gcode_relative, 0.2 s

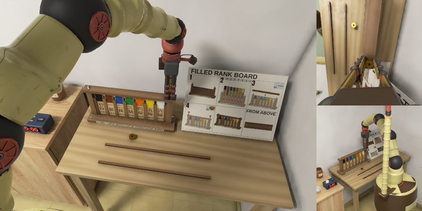R 696 -261 991, 0 1 -100, 99 13 0, 28. Base. Camera 21 -310 1605, 69 10 -72, 15 -99 0

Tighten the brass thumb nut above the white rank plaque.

G91 G1 X2.6 Y-0.1 Z0.0 A-0.4 B0.3 C-24.1 S18.0
